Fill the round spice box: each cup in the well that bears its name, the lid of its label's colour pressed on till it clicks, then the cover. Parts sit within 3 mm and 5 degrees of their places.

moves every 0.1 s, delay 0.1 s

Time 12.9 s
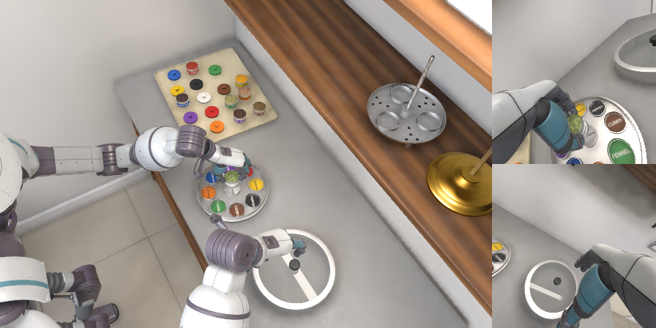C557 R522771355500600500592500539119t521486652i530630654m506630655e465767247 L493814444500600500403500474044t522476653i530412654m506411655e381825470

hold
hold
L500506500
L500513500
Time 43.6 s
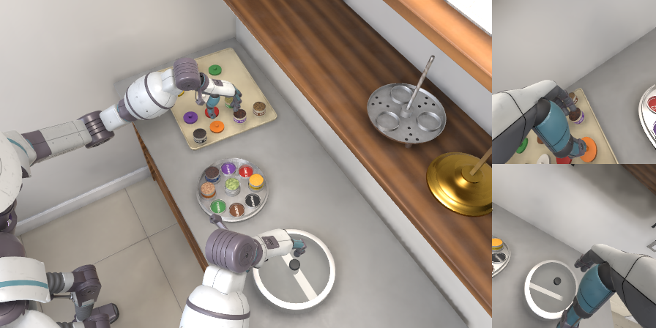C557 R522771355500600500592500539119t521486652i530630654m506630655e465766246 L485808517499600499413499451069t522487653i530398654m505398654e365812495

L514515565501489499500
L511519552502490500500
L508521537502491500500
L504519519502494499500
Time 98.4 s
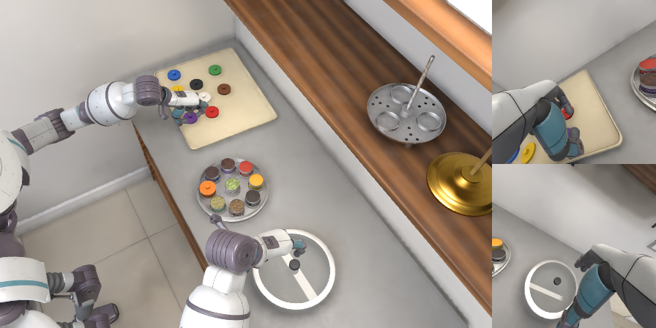C557 R522771355500600500592500539119t521486652i530630654m506630655e465767246 L453818514505600503418506443019t524469633i525415636m509445593e324814501

L492525533501493500500
L496522516501495500500
L499516506
L500510500501499499500
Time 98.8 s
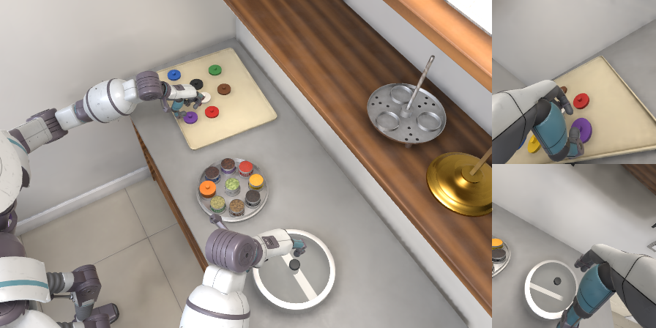C557 R522771355500600500592500539119t521486652i530630654m506630655e465767246 L449827529505600504424506436019t524469633i525415636m509445593e319815500

L500506499
L500503500
hold
hold
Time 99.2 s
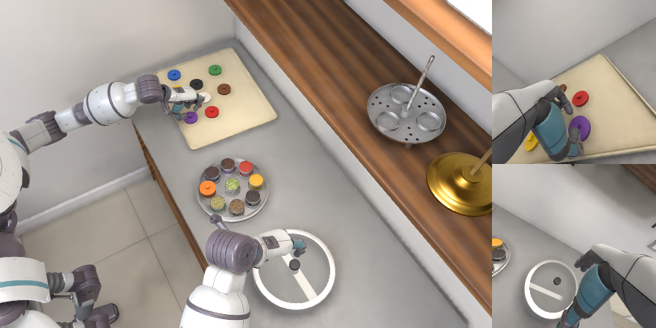C557 R522771355500600500592500539119t521486652i530630654m506630655e465767247 L449830529506600504424507435019t524469633i525415636m509445593e318816499

hold
L500505500t500498500i500502500
L500511501t500495500i501505500
L500513501i501505500
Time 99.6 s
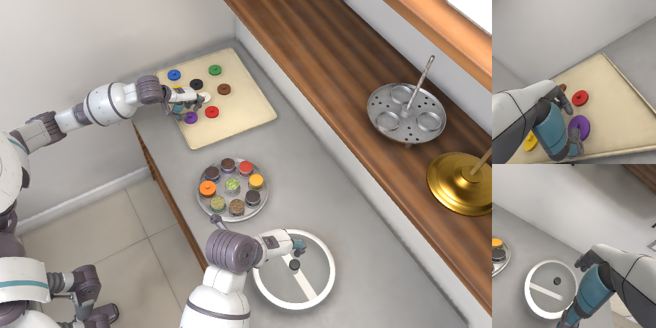C557 R522771355500600500592500539119t521486652i530630654m506630655e465767247 L449832529506600505424507435017t524468633i526416636m509445593e317816499

L500510501i501505500
L500506500i500505500
Lt500499500i500505500
Lt500498500i500505500
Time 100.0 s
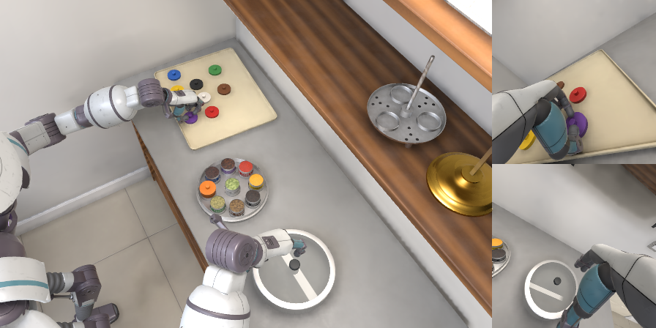C557 R522771355500600500592500539119t521486652i530630654m506630655e465767247 L449835530506600505424507435009t524464633i526422636m509445593e317817498

L500501500t500497500i501505500
Lt500497500i501505500
Lt500496500i501505500
Lt500496500i500505500
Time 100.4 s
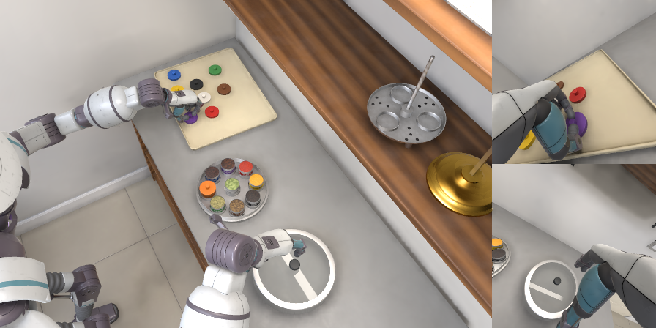C557 R522771355500600500592500539119t521486652i530630654m506630655e465767247 L449835530506600505424507435004t524461633i527428636m509445593e317817498

Lt500499500i500501499
Lt500497498i500503497m500500498
Lt501495497i501505496m500501496
Lt501494497i501506496
Lt501493498i501507497m500500496
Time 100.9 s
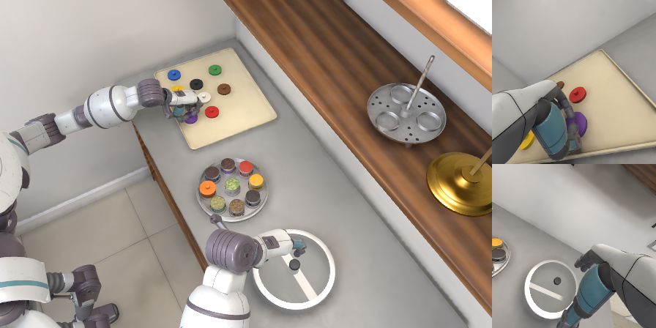C557 R522771355500600500592500539119t521486652i530630654m506630655e465767247 L449835530505600505424507435002t524460632i527430635m509446590e317817498

Lm500500496
L500496500m500500496
L500490500m500500496
L502480496
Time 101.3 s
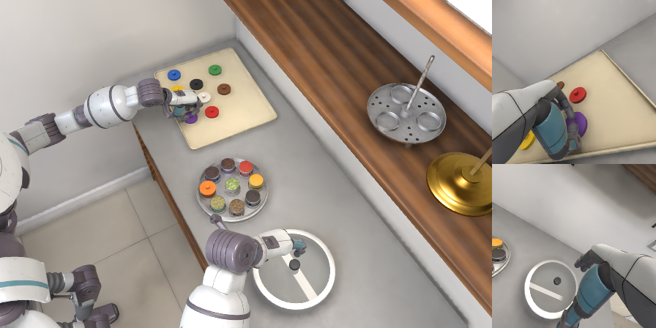C557 R522771355500600500592500539119t521486652i530630654m506630655e465767247 L449834530506600505424507435001t524459633i527430635m509446585e317817498

L507471489500502500500m500500496
L514467477500504500500
L523468465500505501500m500499497
L529474454500506501500
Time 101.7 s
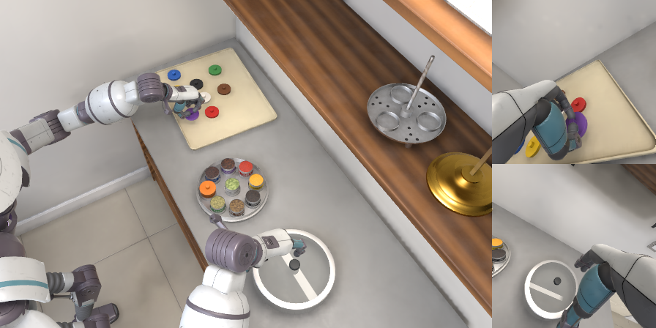C557 R522771355500600500592500539119t521486652i530630654m506630655e465767247 L453823524506600505422508438001t524459633i527430635m509446581e321815500

L532478449500507500500
L532483448500507500500
L532486448499506500500
L533489447499506500500
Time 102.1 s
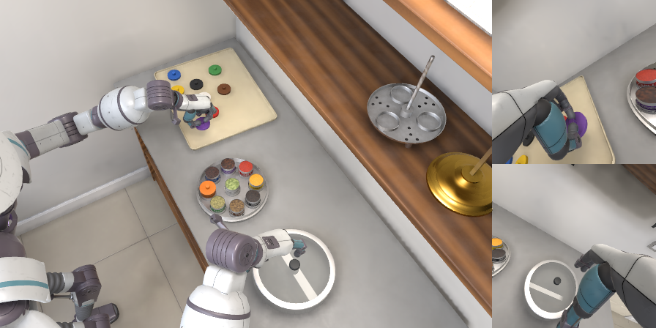C557 R522771355500600500592500539119t521486652i530630654m506630655e465767247 L466815504506600504417507445002t524459633i527430635m509445580e338816498

L533493447499507500500e543503486
L534496446500507500500e541503484
L533500447500507500500
L530506452500507500500
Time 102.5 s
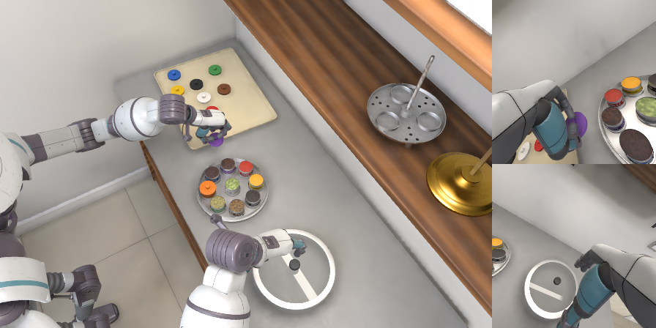C557 R522771355500600500592500539119t521486652i530630654m506630655e465767247 L480812482506600503412507453002t524459633i527430635m509445580e355818493

L524513462499506500500
L515516475499504499500
L507515488500503499500
L502512496
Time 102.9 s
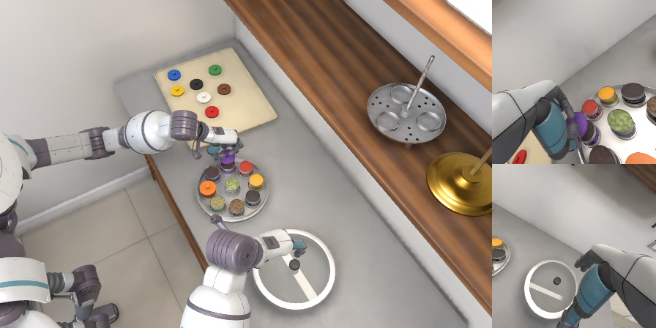C557 R522771355500600500592500539119t521486652i530630654m506630655e465767247 L489817468506600503409507459002t524459633i527430635m509445580e366821486

L500508500
L500504500
hold
hold
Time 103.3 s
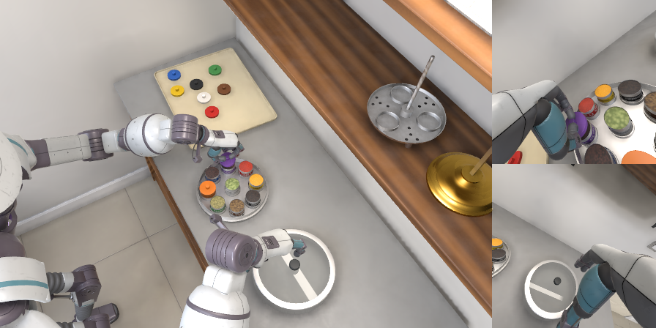C557 R522771355500600500592500539119t521486652i530630654m506630655e465767247 L489820468506600503409507460002t524459633i527430635m509445580e365822485

hold
L500506500
L500512499
L500516499
L500514500
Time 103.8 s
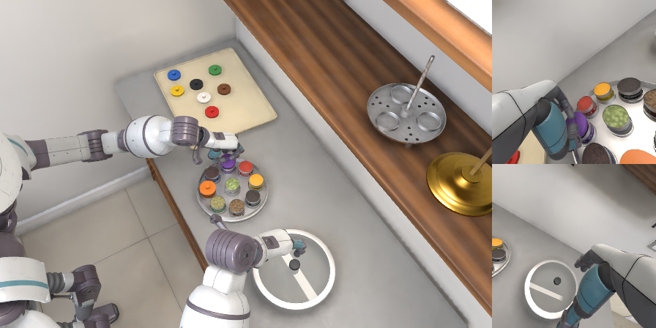C557 R522771355500600500592500539119t521486652i530630654m506630655e465767247 L489823468506600503409507460002t524459633i527430635m509445580e364823484

L500512500
L500509500
L500508500
L500510500
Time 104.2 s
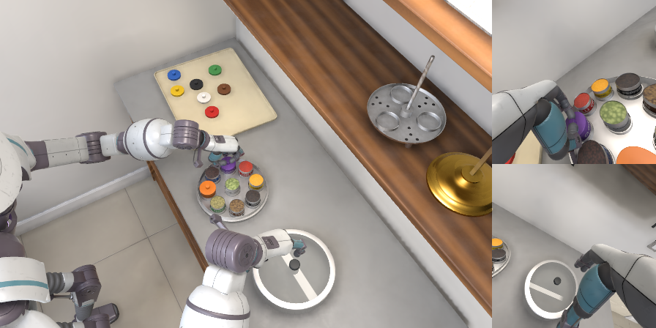C557 R522771355500600500592500539119t521486652i530630654m506630655e465767247 L489827468506600503409507460002t524459632i527430635m509445580e362824483

L500513500
L500515500
L500515500
hold
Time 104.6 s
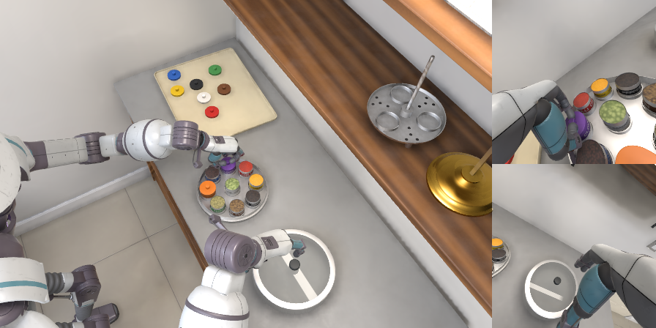C557 R521771355500600500592500539119t521486652i530630654m506630655e465767246 L489827468507600503409508460002t524459632i527430634m509445580e361825483

hold
L501509501t500497500i500504499
L500504501t500500501i500501500
L500500500t500501500i500499500
L500495500
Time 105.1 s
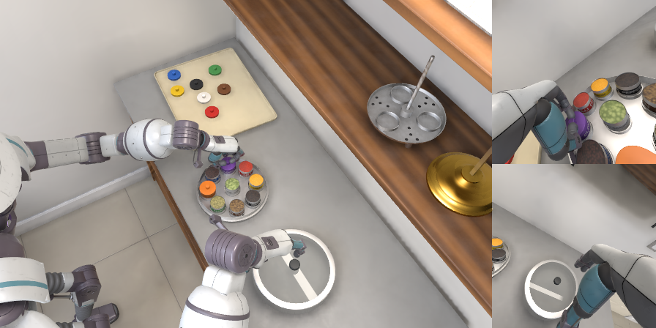C557 R522771355500600500592500539119t521486652i530630654m506630655e465767246 L489827468506600503409507460002t524460632i527429634m509445580e362825483

L500489500t500502500i500499500
L500482502i500499500e506492506
L498474507500499500500t500506501i499494499m500500501e508488509
L496470516500497500500t500509502i498489500m500501506
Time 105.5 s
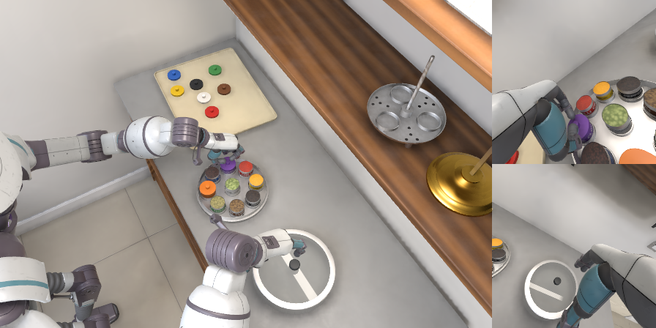C557 R522771355500600500592500539119t521486652i530630654m506630655e465767247 L489822468506600503409507460005t524462632i527428635m509445580e363824484

L492474534500495500500i498489501m500500507
L488483550500494500500t500503500m500500508
L485493560500494501500m500500507
L484499562500493500500t500499500i500499500m500500506
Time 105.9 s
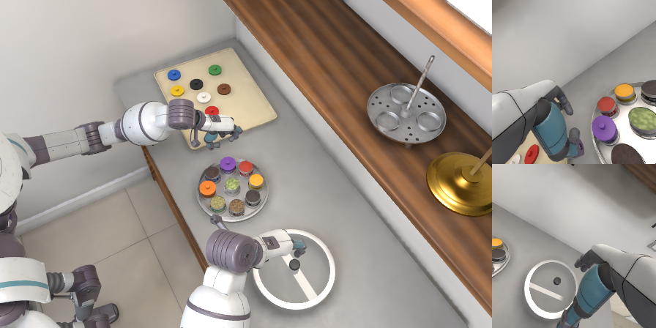C557 R522771355500600500592500539119t521486652i530630654m506630655e465766246 L485813483506600503412507454019t524470633i525416635m509445588e362818490

L485503561500493500500i500499500
L485506560500493500500e475490517
L485510560500494500500
L485513560500493500500
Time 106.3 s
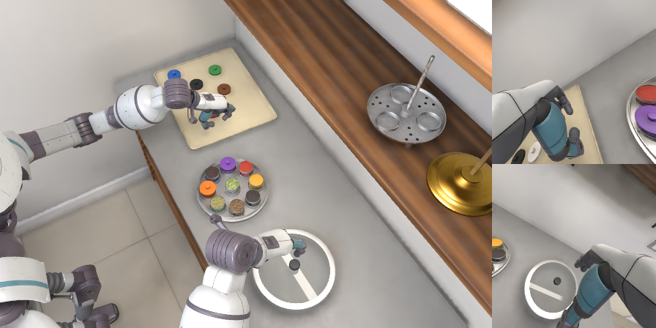C557 R522771355500600500592500539119t521486652i530630654m506630655e465766246 L478814508506600503416506446018t524469633i525415635m509445593e353815497

L486517559500493500500
L487521555501494500500
L489525544501494500500
L492524532501495499500
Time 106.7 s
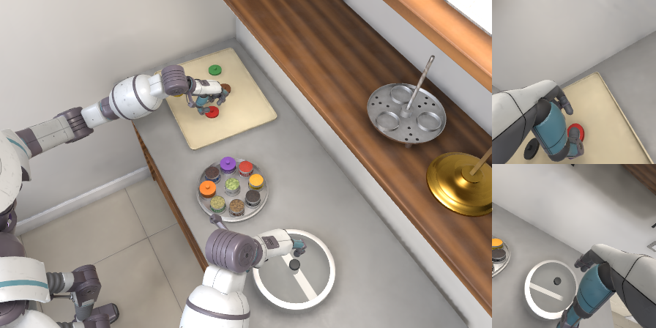C557 R522771355500600500592500539119t521486652i530630654m506630655e465766246 L472822531505600504421506439018t524469633i525415635m509445593e344812501

L496521516501496499500
L498516506
L500511500
L500506500
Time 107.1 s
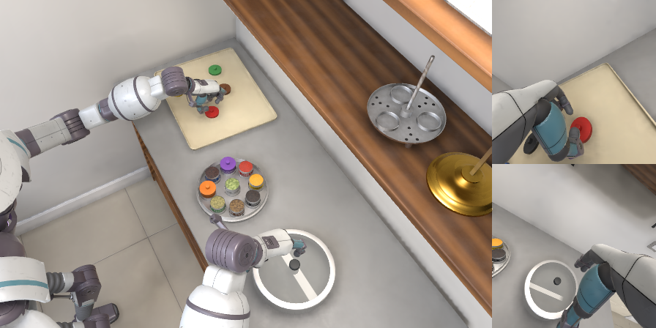C557 R522771355500600500592500539119t521486652i530630654m506630655e465766246 L470829537506600504424507435018t524469633i525415635m509445593e340814500

hold
L500501500
hold
hold
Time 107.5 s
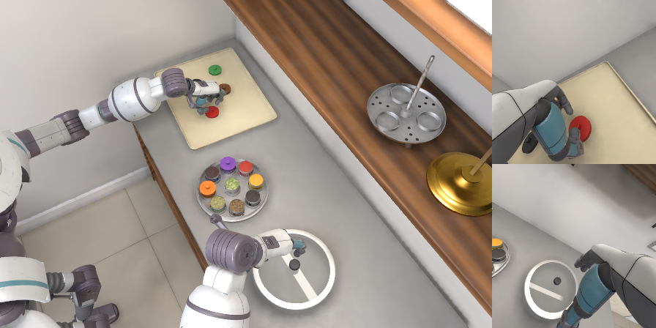C557 R522771355500600500592500539119t521486652i530630654m506630655e465766246 L470830537506600505424507435018t524469633i525415635m509445593e340815499

hold
L500505499t500496500i500504500
L500511499t500495500i500505500
L500513499i501505500
L500510500i501505500
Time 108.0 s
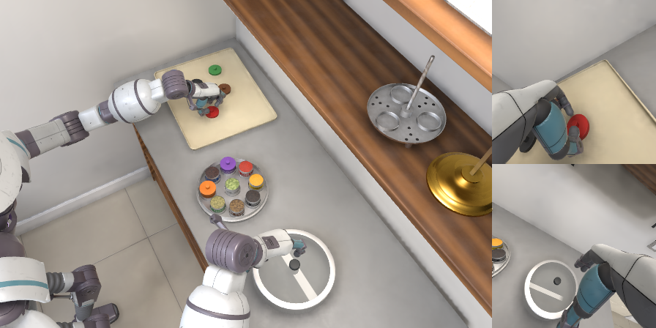C557 R522771355500600500592500539119t521486652i530630654m506630655e465766246 L470833537506600505424507435013t524465633i526419635m509445593e339815499

L499506500i501505500
Lt500499500i500505500
Lt500498500i500505500
Lt500497500i500505500
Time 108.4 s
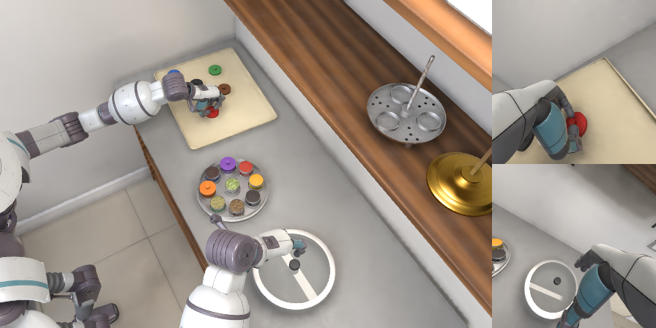C557 R522771355500600500592500539119t521486652i530630654m506630655e465766246 L470835537506600505424507435008t524463633i526425635m509445593e339816498

Lt500497500i501505500
Lt500496500i501505500
Lt500496500i500499500
Lt500499499i500502499
Lt501497498i501504497m500500497
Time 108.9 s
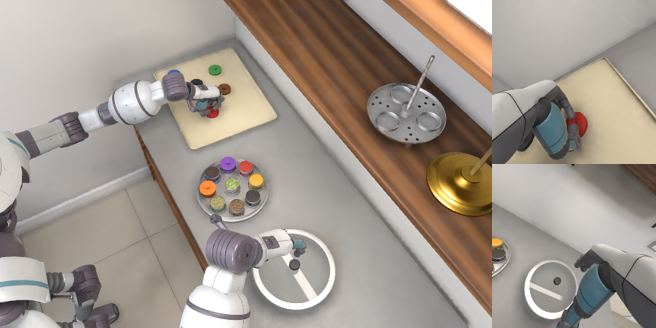C557 R522771355500600500592500539119t521486652i530630654m506630655e465766246 L470835537506600505424507435003t524460634i527429636m509445593e339816498

Lt501495497i501508496m500501496
hold
Lt501493498i501507497m500500496
Lm500500496
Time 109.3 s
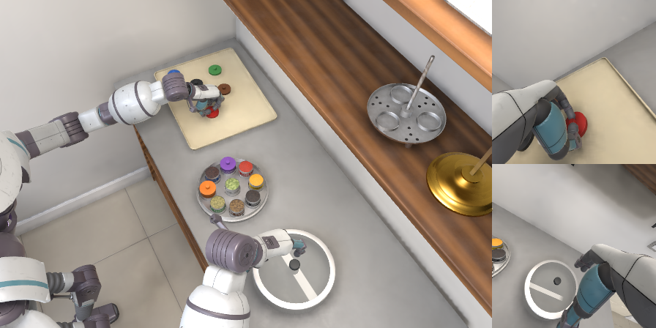C557 R522771355500600500592500539119t521486652i530630654m506630655e465766246 L470835537506600505424507435001t524460633i527430635m509446589e339816498

L500496500m500500496
L500490500m500500496
L502480496
L505471489500501501500m500500496
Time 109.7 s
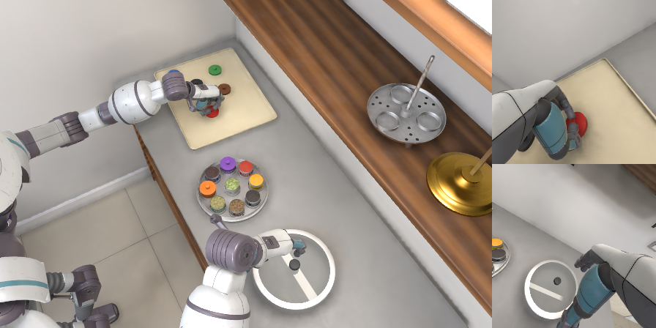C557 R522771355500600500592500539119t521486652i530630654m506630655e465766246 L470834537506600505424507435001t524459633i527430635m509446584e339816499

L512466475500504501500
L520466458500506500500m500499497e526494500
L526472445500506500500e532498495
L528476440500506500500e536500490
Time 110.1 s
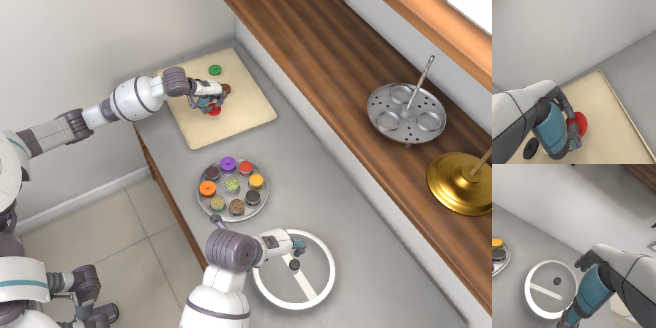C557 R522771355500600500592500539119t521486652i530630654m506630655e465766247 L475821528506600505421507439001t524459633i527430635m509445580e345813500

L529481438499507500500e538502486
L530485437499507500500
L530489437499507500500
L530492436500507500500
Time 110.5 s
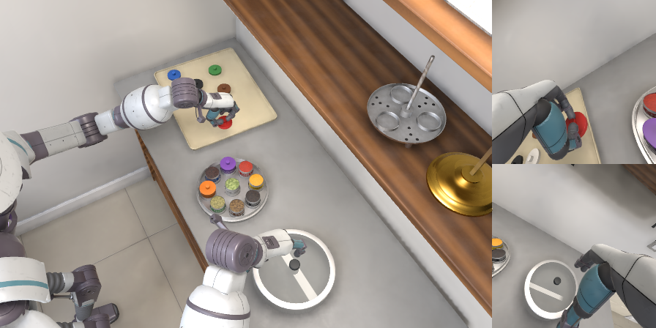C557 R522771355500600500592500539119t521486652i530630654m506630655e465767247 L487813503506600504416507446002t524459633i527430635m509445579e360814495

L530497436500507500500
L529503436500506500500
L526509444499506500500e528504477
L520515458499506500500
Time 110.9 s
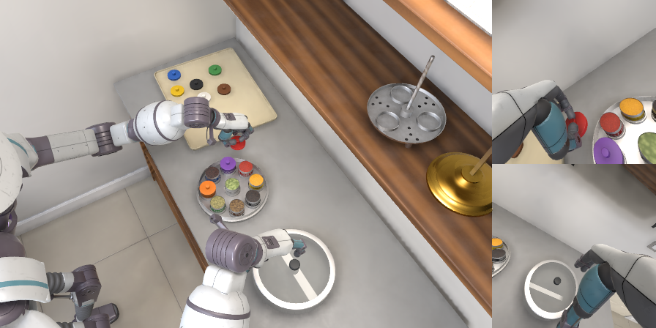C557 R522771355500600500592500539119t521486652i530630654m506630655e465767247 L500812477506600503412507454002t524459633i527430635m509445579e376816485

L512517475500505500500
L505517488
L501512496
L500508499499501499500
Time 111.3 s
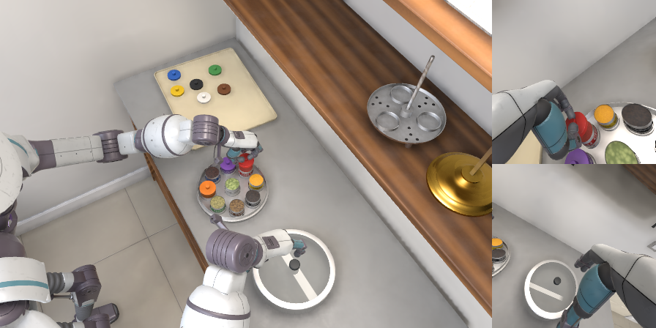C557 R522771355500600500592500539119t521486652i530630654m506630655e465767247 L506818465506600503409507460002t524459633i527430635m509445579e380818480

L500504500
hold
hold
hold
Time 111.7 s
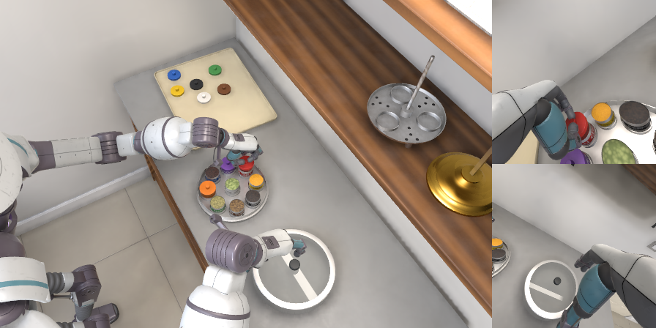C557 R522771355500600500592500539119t521486652i530630654m506630655e465767247 L506820465507600502408507460002t524459633i527430635m509445579e379819479

L500506501
L500512501
L500515501
L500513500
L499512500
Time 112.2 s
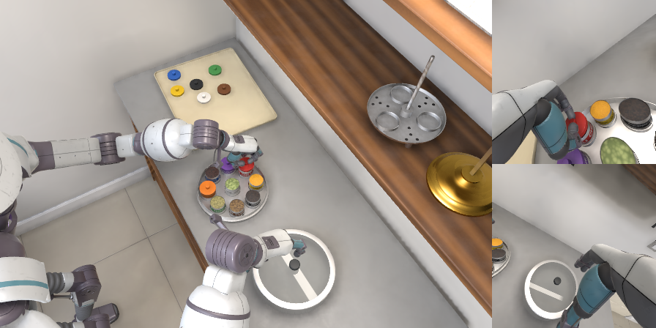C557 R522771355500600500592500539119t521486652i530630654m506630655e465767247 L506824465507600502408507460002t524459633i527430635m509445579e377821479

L499510499
L500508500
L500510500
L500513500
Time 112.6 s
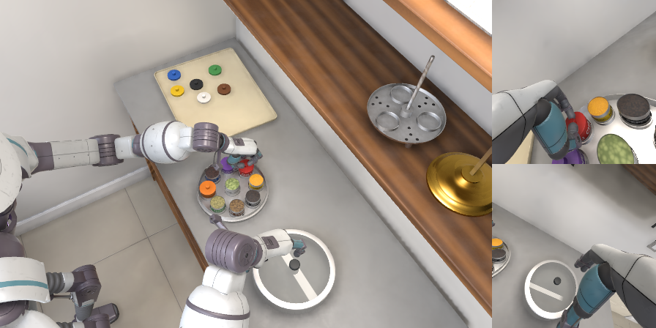C557 R522771355500600500592500539119t521486652i530630654m506630655e465767247 L505827465507600502408507460002t524459633i527430635m509445579e376822478

L501515500
L501515500
hold
hold
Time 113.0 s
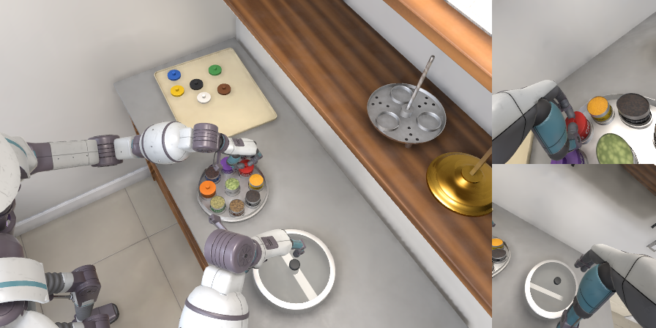C557 R521771355500600500592500539119t521486652i530630654m506630655e465767246 L505827465507600502409508460002t524459632i527429634m509445579e376822478

L501509501t500497500i500504499
L500504501t500500501i500501500
L501500501501500501500t500501500i500499500
L500495500t500501500
L500489500t500501500i500499500
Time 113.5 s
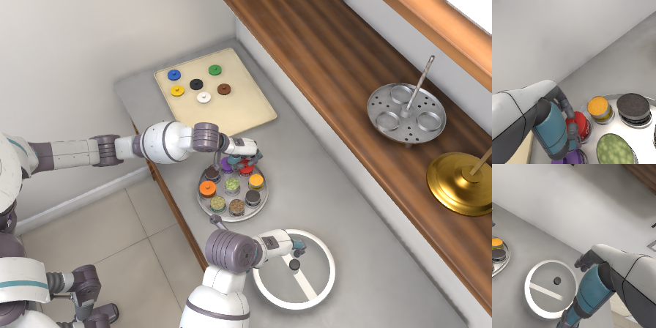C557 R522771355500600500592500539119t521486652i530630654m506630655e465767246 L506827465506600502408507460003t524460632i527429635m509445579e376822478

L499482501t500501500i500499500
L497474507500499500500t500505500i499495500m500500501
L493469515500497500500t500509502i498489500m500501506e504487513
L486472533500496500500t500508501i498488500m500502509e493486520
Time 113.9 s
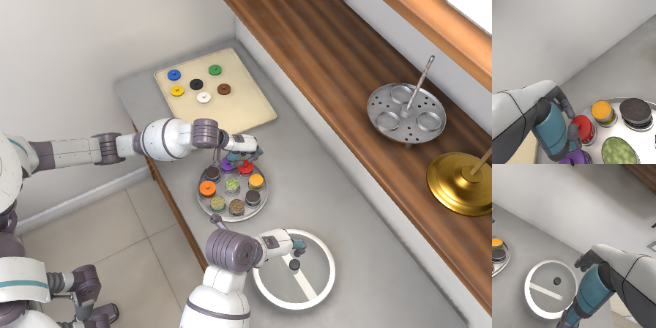C557 R522771355500600500592500539119t521486652i530630654m506630655e465767247 L505821466506600503409507460006t524462632i527427635m509445579e378820479

L478480549500495500500m500501509e481488525
L473489558499495501500t500501500m499500507
L471495560500495501500t500499500
L472498560500495500500m500499503
